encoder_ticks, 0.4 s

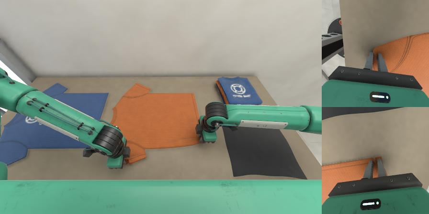R joints 69 52 -96 130 -115 81 -10, 396 -198 814, 1 0 -100, -100 -1 -1, 14. L joints 90 39 -128 142 59 -68 20, 296 165 814, 0 0 -100, 100 1 0, 14. Torso joints 622. Base. Head 0 52. Camera 128 0 1406, 61 0 -79, 0 -100 0
2832,2644,957,3527,738,2972,1932,14,3077,2492,592,3668,2715,1276,2277,14,622,0,0,2048,2047,2639

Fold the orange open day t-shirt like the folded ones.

2831,2641,958,3516,741,2970,1925,7,3080,2493,592,3658,2723,1280,2265,7,622,0,0,2048,2047,2639
